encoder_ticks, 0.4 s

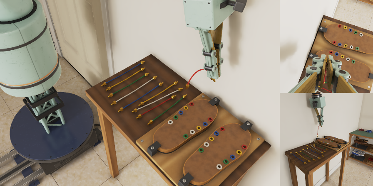R joints 65 34 110 -12 21 25, 350 -740 223, 5 -28 -96, -98 -18 0, 3. Torso joints 156. Base. Camera -177 -1022 760, 42 50 -75, 76 -65 0
2786,2432,3300,1910,2283,2336,3,156,0,0,2048

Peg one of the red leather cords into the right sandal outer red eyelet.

2816,2494,3191,2032,2391,2372,5,156,0,0,2048
